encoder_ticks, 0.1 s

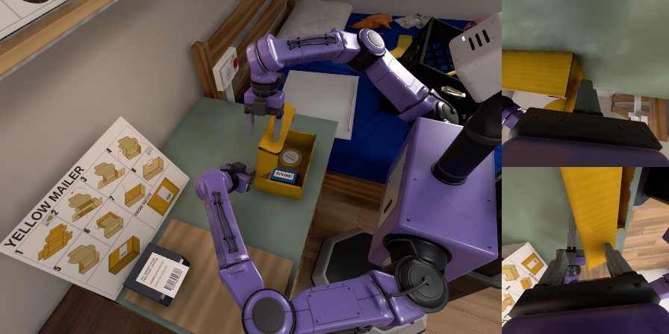R joints 122 17 88 74 -16 -113 1, 491 14 216, -3 27 -96, -99 -12 0, 68. L joints 98 43 82 89 -19 -73 -46, 528 49 53, -13 -76 -64, 99 -16 0, 0. Torso joints 551. Base. Camera 249 468 751, 33 -50 -80, -89 -44 -10
3435,2245,3047,2884,1870,765,2062,68,3165,2542,2984,3063,1832,1220,1519,0,551,0,0,2048

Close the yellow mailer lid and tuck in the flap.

3440,2258,3033,2983,1837,773,2115,68,3166,2555,2982,3088,1824,1232,1522,1,552,0,0,2048
